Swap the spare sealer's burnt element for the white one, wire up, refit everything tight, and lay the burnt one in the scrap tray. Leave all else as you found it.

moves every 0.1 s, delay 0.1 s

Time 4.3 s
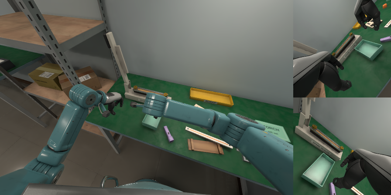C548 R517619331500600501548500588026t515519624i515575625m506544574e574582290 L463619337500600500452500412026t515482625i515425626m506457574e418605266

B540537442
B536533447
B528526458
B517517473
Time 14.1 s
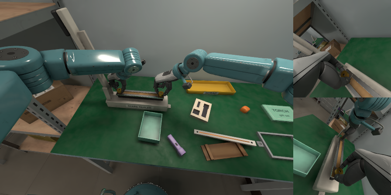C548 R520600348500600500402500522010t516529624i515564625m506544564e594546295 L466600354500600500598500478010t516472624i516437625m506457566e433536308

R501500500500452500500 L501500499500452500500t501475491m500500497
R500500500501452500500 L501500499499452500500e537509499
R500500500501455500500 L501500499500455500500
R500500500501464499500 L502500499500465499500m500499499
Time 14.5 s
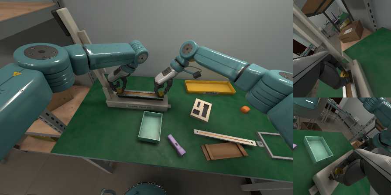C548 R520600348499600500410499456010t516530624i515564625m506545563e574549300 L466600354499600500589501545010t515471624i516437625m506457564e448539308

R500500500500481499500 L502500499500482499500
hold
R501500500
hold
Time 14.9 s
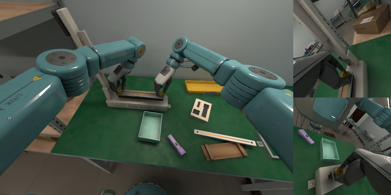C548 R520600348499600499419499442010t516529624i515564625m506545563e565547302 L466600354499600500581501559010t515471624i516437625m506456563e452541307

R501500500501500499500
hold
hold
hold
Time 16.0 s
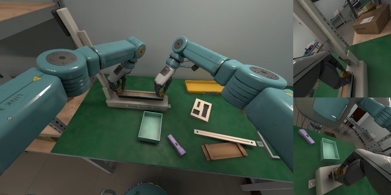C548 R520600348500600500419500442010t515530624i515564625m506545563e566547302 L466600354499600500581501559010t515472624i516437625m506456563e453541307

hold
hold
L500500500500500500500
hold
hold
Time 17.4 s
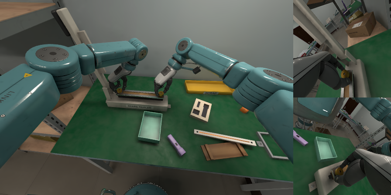C548 R520600348501600500403501476015t514526624i515569626m506545563e579549299 L466600354500600500597500524016t515475624i516432626m506456563e445537308

R500500500500550500500t501496500i501504499m500498507e551496483 L500500501500549500500
R500500499500549501500m500498508 L500500500499549500500e466481497
R499499499500545501500i500501500m500500506 L500500499499544500500m500501503
R499499499500542501500i499499500m500501504 L500500499500541499500m500500506
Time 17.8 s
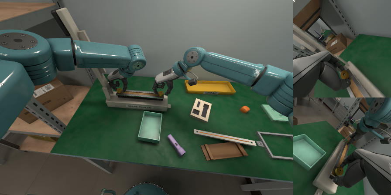C548 R520600348501600500407501536019t515523624i516572625m506543571e596546294 L466599354499600500593501464019t515477624i516431625m506456563e432530307

R499499500500541501500m500501503e510490495 L500500500500541499500i500499501m500502507e467488493
R499500500500541501500i500499500 L499500500500541500500m500500506
R500500500500544500500 L500500500500543500500m500500505
R500500500500548500500 L500500500500546500500i500499500m500499504e463493486
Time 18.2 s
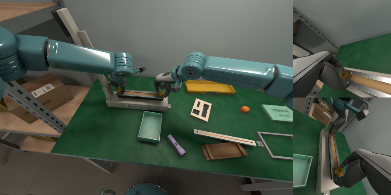C548 R520600347501600499444501583019t515523624i515571625m506544574e597543293 L466600354500600500555500416019t515477624i516430626m506457571e418526304

R499499501501552500500 L499500500499550500500i499499500
R500499501501554500500 L500500500499553499500e460497480
R500500501501553500500 L500500500500552499500
R500500501500547500500 L499500500500546499500e478497486
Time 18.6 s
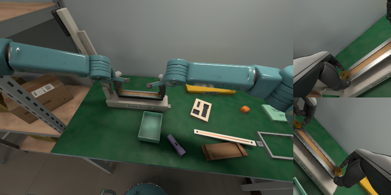C548 R520600348500600500525500597019t515523624i515571625m506544574e586545298 L467600353499600500474500403020t515477624i515429626m506456574e402525296

R500500500500541500500 L500501500499540500500e489491491
R500501500500531499500 L500499501500530499500
R500501500500515499500 L500499501501515499500
R500500500
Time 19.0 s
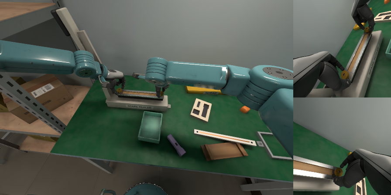C548 R520599348500600500557500582019t515523624i515571625m506544574e574547301 L466599353500600500443500418020t515477624i515429626m506456574e399522293

L501500500
hold
hold
hold
R499500500
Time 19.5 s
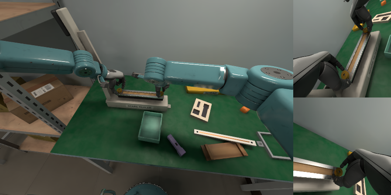C548 R520599348500600500557500582019t515523624i515571625m506544574e574547301 L466599353500600500443500418020t515477624i515429626m506456574e399523293

R498500500
hold
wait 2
Rt500504500i500496500 Lt500496501i500506500
R501500501499499500500 L499500500500499500500
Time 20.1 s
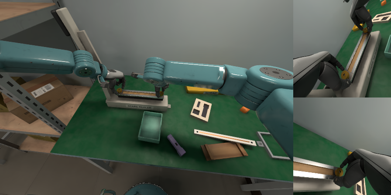C548 R520599348500600500557500582019t515523624i515571625m506544574e574547301 L466599353500600500443500418020t515477624i515429626m506456574e399523293

R501500501499497500500t500504500i500495500 L499500500500497500500t500496500i500506500e497505499
R500500500500495500500t500504500i500495500 L500500500500494500500t500495500i501506500e496508499
R500500499500489500500t500499500i500495500 L500500500500489500500t499495500i500504500
R500500500500482500500t500501500i500499500e517495497 L500501500500482500500t500496499i500505499
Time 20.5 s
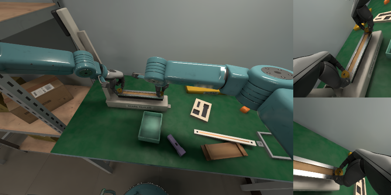C548 R520599348500600500549500587013t516527624i515566626m506544574e576547300 L466599353500600500451500413012t515473625i515435626m506456574e398525293

R500500500500469501500t500507498i501492497m500500499 L500501500499468501500t501489497i501512496m500500498
R499501500500456501500t501515496i502486495m500500497 L500501500500456500500t502482494i503519493m500500497
R500500500500450500500t501519494i503481493e539494487 L500500500500450500500t502481494i503520493m500500497e528500517
R500500499500449500500m500500497 L500500500500449500500t502480494i503520493m500500497
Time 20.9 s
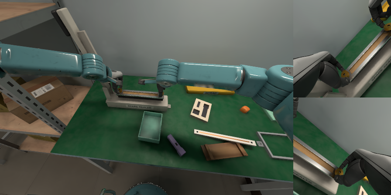C548 R520600348500600500503500600011t516528624i515564625m507544572e589545297 L466600353500600500497500400010t515472624i515436625m506456572e405526298

R500500499500449500500m500500497 L500500500500449500500m500500497
R500500499499450501500m500500497e519492491 L500500500500450501500m500500497e542504517
R500500500499454501500m500500497 L500500499500453501500m500500497
R500500500500457501500 L500500499500457500500e538504511
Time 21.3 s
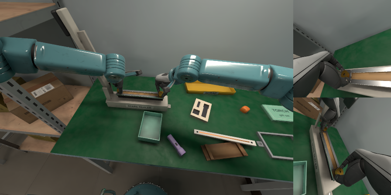C548 R520600348501600500435501576010t515529624i516564625m507544568e598542293 L466600354500600500564500423011t515472624i515437625m507456568e421528305

R500500500500459500500t502517495m500500497 L501500500500458500500t503480494m500500497
R500499501500458500500 L501500500500458500500e533508506
R500500501500456500500m500500497 L501500500500457500500m500500497
R500500500500453500500 L501500500500454500500
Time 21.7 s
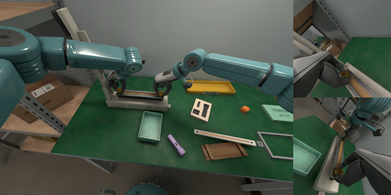C548 R520600348501600500403501526010t516529624i516564625m507544565e592547295 L466600354500600500597500476010t515472624i515436625m507456565e435531308

R500500500500451500500 L501500500500452500500
R500500500500453500500m500501499 L501500500500454500500m500499499
R500500500500456500500 L501500500500457500500
R500500500500469499500 L501500500500470500500
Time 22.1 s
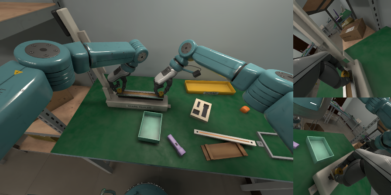C548 R520600348499600500409499459010t517529624i516564625m507544563e572548301 L466600353500600500591500542011t516471624i515436625m507455563e449539308

R500500500501486499500 L501500500500487500500
hold
hold
R500500500500501499500t499513496i501487496 L500500501500502499500t500482495i503518494
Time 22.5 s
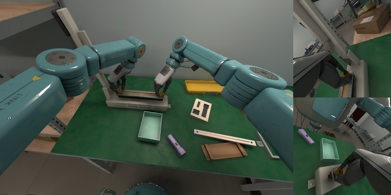C548 R520600348499600500419500442010t517529624i516564625m507545563e566548302 L466600353500600500581501559011t517471624i515436625m507455563e452541308

R500500500500503499500t500506499i501494499 L500500501500503499500t500492498i501508498
R500500500500506499500t500499500i501500500 L500500501500506500500t500501500i500499500
R501500500500510500500i501501500 L500500501500511500500e492492501
R501500500500520500500t501499500i500502500 L500500501500520500500t500502500i500499500
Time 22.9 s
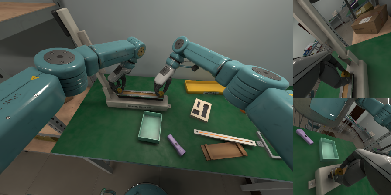C548 R520600348500600500414501449013t516527624i516566625m507545563e570548301 L466600353500600500586500551013t517472624i515434626m507455563e450539308

R501500500500531500500t501498500i500502500e542502492 L500500501500530500500t500503500i500499500
R501500500500542500500i500502500 L500500500500542500500t500504500i500497500
R500500500500550500500t500498500 L500500500500550500500t499504500i500495499m500502503
R500500500500549501500e540491486 L500500500500549500500i501496499m500501506
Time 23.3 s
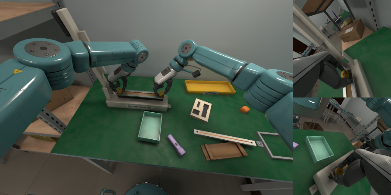C548 R520600348502600500400502504016t517525624i516568625m507545563e589549296 L466600354499600500600501496018t517476624i515431626m507455564e438533308

R500499500500544501500 L500500499500544499500t499501500i501498500e468483496
R500500499500542501500t499499500i499501500m500499505 L500500499500541499500m499500506
R499500499500541501500t499499500e511491495 L500500500500541500500t499500500i500501500m499500506
R499500499500541501500m500500506 L500500500500541500500
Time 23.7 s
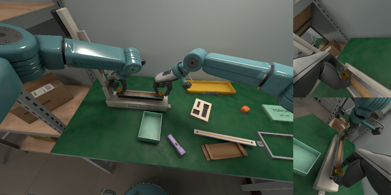C548 R520600348501600500417501556017t517524624i516569625m507544566e598543293 L466599354500600500583500444020t516477624i516428626m506456570e425527306

R500500500500544500500t499499500i500502500m500500506 L500500500500543500500
R500499501500548500500 L500500500499546500500e461492485
R499499502501552501500 L499500500499550500500
R499499502501555501500m499500502 L499500500499553499500e460497480
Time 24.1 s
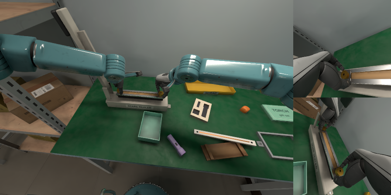C548 R520600348500600499478501598019t516523624i515571625m507544573e593543295 L466600354499600500521500402020t515477624i516429625m506456574e410524300

R500500501500553500500 L500500500500552499500
R500500500500546499500 L500500500500546499500e478497486
R500501500500541499500m500500501 L500501500500540500500e489492491
R500500500500531500500 L500499501500530499500
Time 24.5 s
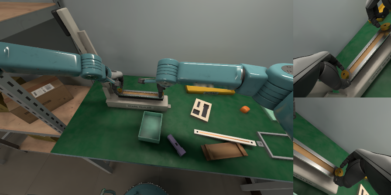C548 R520599348500600500539500592019t516523624i515571625m506544574e578545300 L466600353499600500460499408020t515477624i516429625m506456574e400523294

R500500499500515500500 L500499501500515499500
hold
hold
L500500500
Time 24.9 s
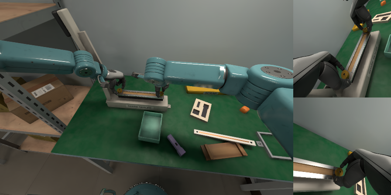C548 R520600348499600500557500582019t516523624i515571625m506543574e574547301 L466600354500600500443500418020t515477624i516429625m506456574e399523294

Rt500504500i500496500 Lt500495500i500504500
L500500500500499500500
R500501501500498500500 L500500500500497500500t500495500e498506500
R500501501500496500500t499503500i499496500 L500500500500496500500t500495500i500504500e496507499
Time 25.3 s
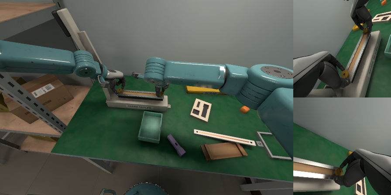C548 R520600348499600500555500583014t516527624i516568625m506543574e574546301 L466600354500600500445500416014t515473625i516432625m506456574e399523294

R500500500500492500500t499503500 L500500500500492500500t500501500i499504500e498506500
R500500500500486500500t500498500i500496500 L500500500500486500500t500501500i499504500
R501500500500475500500t500503499e521493496 L500500500500475500500t500494499i500503499
R501500500500462500500t501510497i502490497m500500497 L500501500500462501500t501486497i502510497m500500498
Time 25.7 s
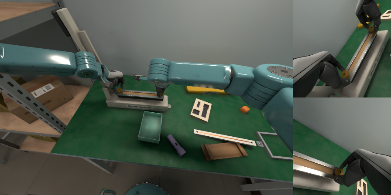C548 R520600348500600500537500593013t515527624i515566626m506543574e580545300 L466600353500600499464500407013t515473625i515434626m506456574e399525294

R500500500500453500500t502518495i503483494 L500500500500453501500t502480494i503517494m500500497e524500515
R500500500500450500500t501518495i503482494m500500497 L500499501501449500500t502481494i502518494
R500499499499449500500t501518495m500500497e531495487 L500500501501449500500t502480494i502518494m500500497e538500519
R500499499499450500500m500500497 L500500501500450500500m500500497
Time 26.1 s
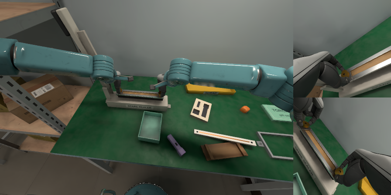C548 R520600348501600499467501594010t515529624i516565625m506544571e594543295 L466599353500600500533500406010t515471624i515436625m506456571e411525301

R500500500500453501500i502482494m500500497e514491493 L500499500500453500500m500500497
R500500500500457501500m500500497 L500499500500457501500m500500497
R500499500500460501500 L500500500500459501500e536503509
R500500501500460500500t502517495m500500497 L500500500500459500500t503480493m500500497
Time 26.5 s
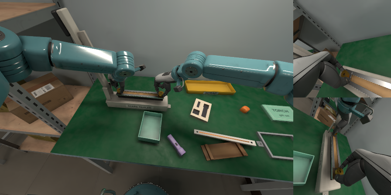C548 R520600348500600500413500550010t515529624i515565625m506544567e598542293 L466599353500600500587500451010t514471625i515436625m506456567e427528306

R500500501500458500500 L500499500500459500500
R500500500500456500500m500500497 L500500500500457500500m500500497e531512504
R500500500500452500500 L500500501500453500500
R500500500500451500500 L500500501500452500500
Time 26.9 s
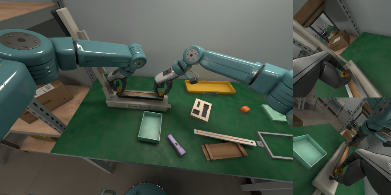C548 R520600348500600500401500486010t517529624i515565625m506544564e587548297 L466600354500600500599500515010t515470624i515435625m506456564e440533308

R500500500500453500500t500517495m500501499 L500500500500455500500m500499499
R500500500500459499500 L500500500500460501500
R500500500501474499500 L500500500500475500500
R500500499 L500500500500491500500
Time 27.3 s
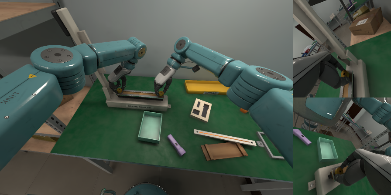C548 R520600348499600500418499443010t516529624i515565625m506545563e567547301 L466600353500600500582500558010t515470624i515435625m506455563e452540308

hold
R500500500500500499500
hold
hold
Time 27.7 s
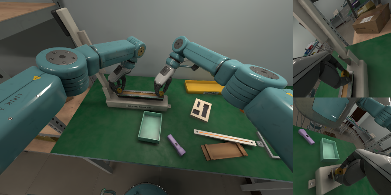C548 R520600348500600500419500442010t516529624i515564625m506545563e566547302 L466600353500600500581500558010t515470624i515435625m506455563e452540308

R500500500500501500500t500513496i502487496 L500500500500501500500t501485496i502514496
R500500500500503500500t500504499i501495499 L499500500500503500500t501495499i501505499
R500500500500506500500t500499500i500501500 L499499500501506500500t500501500i500499500
R500499500500510500500t500499500 L500499501501510500500t500501500
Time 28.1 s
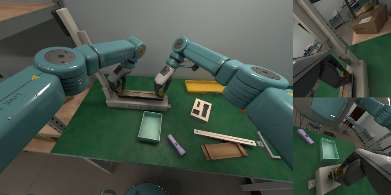C548 R520600348500600500416500445012t515528624i515565625m506545563e568548301 L466599353500600500584500555012t516472624i515434625m506455563e450540308

R500500500500520500500t500498500i500502500 L500500501500520500500t500501500i500498500e486489501
R500500500500531500500i500502500 L500500500500530500500t500502500i500498500
R501500500500542500500t501497500i500504500e551499487 L499499500500542500500t499504500i500497500
R501500500500550500500 L499500500500549500500
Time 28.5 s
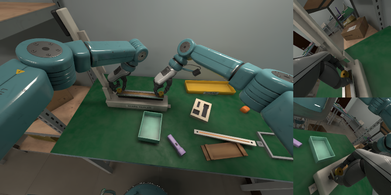C548 R520600348502600500400502494017t516525624i515569625m506545563e584548298 L466599354500600500600500505017t515475624i515431625m506455563e442534308

R500500499500549501500t500497500i500502500m500499503 L500500499499548500500t500503500i500499500m500501503
R499499499500544501500m500499507 L501500499499544500500m500501507e470483495
R499499500500542501500m500498507 L500500500500542500500t500501500i500499500m500502507
R499500500500541501500m500500506 L500500500500541500500m500500506
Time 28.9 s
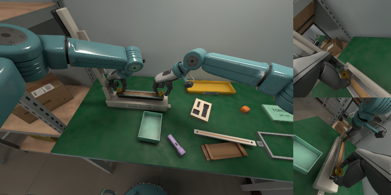C548 R520599348501600500413501550019t516523624i515570625m506543569e597543293 L466599354500600500587500450018t515477624i515430625m506457569e429527307

R500500499500541501500m500500505 L500500499500541499500m500500505
R500500500500544500500m500501503 L500500500500543499500m500499503e464491488
R500499501500548500500m500500502e486504507 L500500500500546500500m500500502
R499499501500552500500m500500501 L500500500500550500500m500500502
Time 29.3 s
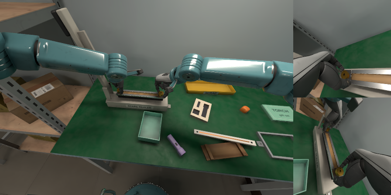C548 R520600348501600499460501591019t516523624i515570625m506543573e595541294 L466599354500600500539500408019t515477624i515429625m506457573e414524302

R500500501501555500500m500500501 L499501500499553500500e461499481
R499500501501553500500 L499500500499551500500
R500500501500546500500e462503512 L500500500500545499500e478496485
R501500500500541500500 L500500500500541499500
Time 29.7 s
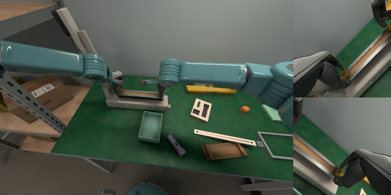C548 R520599348499600500539500592019t516523624i515570625m507543574e581544300 L466600353499600500461500408019t515477624i515429625m506457574e401523295

R501500500500531499500 L500499501500530499500e495493495
R499500499500515499500 L500499502500515499500
L500500501500504500500
L500500500
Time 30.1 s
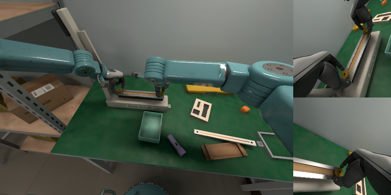C548 R520599348500600500557500582019t516523624i515570625m507543574e574545301 L466599354500600500443500418019t515477624i515429625m506457574e399521294

hold
Rt500504500i500495500 Lt500495500i500505500
R501501501 L500500499500499500500
R501501501500498500500t500504500i500495500 L501500499500498500500t500495500i500505500e498506500
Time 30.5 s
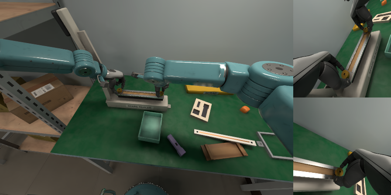C548 R520599348500600500556500583015t516525624i515567625m507543574e574545301 L466599353500600500444500417014t515474624i515432625m506457574e399521293

R500501500500496500500t499504500i500495500 L501500500500496500500t499496500i500505500e497508500
R500500499500492500500t499499500i500495500 L500500500500492500500t500501500i501505500e498506500
R500500500500486500500t500503499i501496499 L500500500500486500500t500497499i500504499
R500500500499475500500t501510497i502489496m500500498 L500501500500476500500t501489497i501510497m500500498
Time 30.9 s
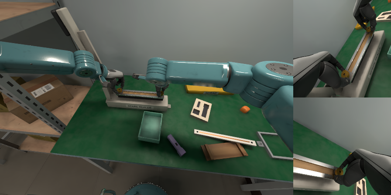C548 R520600348500600500542500591012t515527624i515565626m507543574e577544300 L466600353500600500458500409012t515473624i515435626m506457574e399524294

R500500499499462500500t502518495i503483494m500500497 L500501500500462500500t502481494i502516494m500500497
R500500500500453501500t502518495i503482494m500500497e539494488 L500500500500452500500t503480494i503518494m500500497e525500515
R500500499500450501500m500500497 L500500500500449500500i503518494m500500497
R500500499500450500500i502482494m500500497 L500499500500450501500m500500497
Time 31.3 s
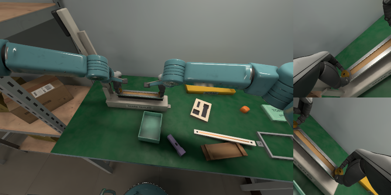C548 R520600348500600500485501599010t516529624i516564625m507543571e591543296 L466600354500600500515500401010t515471624i515436625m506457571e407525299

R499500499500450500500m500500497 L500500500500450501500m500500497e542502518
R500500499500453501500m500500497e514491494 L500500500500452500500m500500497
R500500500499457501500 L500499500500457500500
R500500500499460500500t501516495m500500497 L500500500500460500500m500500497e535504509
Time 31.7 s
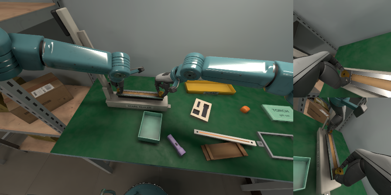C548 R520599348501600500426500567010t516529624i515564625m507543567e598540293 L466599353501600500574499433010t515471624i515436625m506457567e423527305

R500500500500460500500 L500500500500459501500
R500500500500458500500e484527505 L501500500500458501500m500500497
R500500500500455500500i503481493m500501498 L500500500500457500500
R500500500500452500500 L500500500500454500500
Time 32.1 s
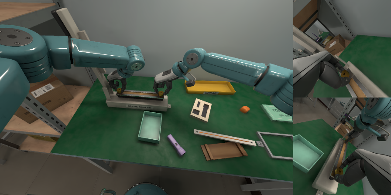C548 R520600348500600500400500504010t516529624i515564625m507544564e591549295 L466599353500600500600500497010t515471624i515436625m507457564e437531308

R500500500500451500500 L500500500500452500500m500499499
R500500500500454500500 L500500500500454500500
R501500500501459499500 L500500500500460500500
R501500500501475499500 L500500500500475500500
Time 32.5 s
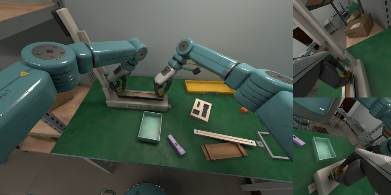C548 R520600348500600500417500444011t516528624i515564625m507544563e570549301 L466600353500600499583500556010t515471624i515436625m507456563e450539308

R501500500500490499500
hold
hold
R501500500501502499500t501513496i502486496 L500500500501501500500t502485496i502514496
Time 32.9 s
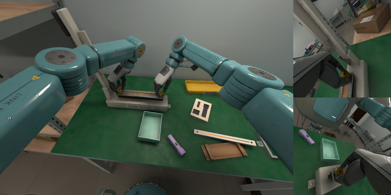C548 R520600348500600500419500441011t516528624i515564625m507544563e565548302 L466600353500600500581500559010t516471624i515436625m507456563e452540308

R501500500501503500500t500504499i501495499 L500500500501503500500t501495499i501505499
R501500500500506500500t500499500i500501500 L500500501500506500500t500501500i500499500e497494500
R501500500500511500500t500499500i500501500 L500500501500511500500t500501500i500499500
R501500500500520500500t501498500i500501500 L500500500500520500500t500502500i500499500
